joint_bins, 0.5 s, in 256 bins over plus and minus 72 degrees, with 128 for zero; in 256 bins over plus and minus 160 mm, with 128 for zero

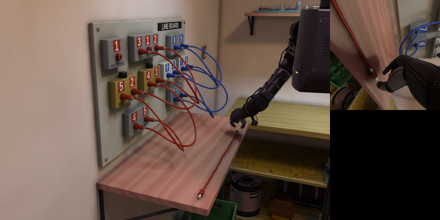R joints -27 72 -31 114 -16 -67 75, 262 -446 38, -12 -56 -82, 98 -20 0, 12, tips 13 22 105, 13 57 105, 6 36 62, -8 34 55, -18 33 50. Torso joints 877. Base. Camera 298 962 547, 21 -93 -30, -98 -22 0

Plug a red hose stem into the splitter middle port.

132 120 126 120 123 137 126 39 128 128 128 128 128 128 128 128 128 128 128 128 128 128 128 128 128 128 128
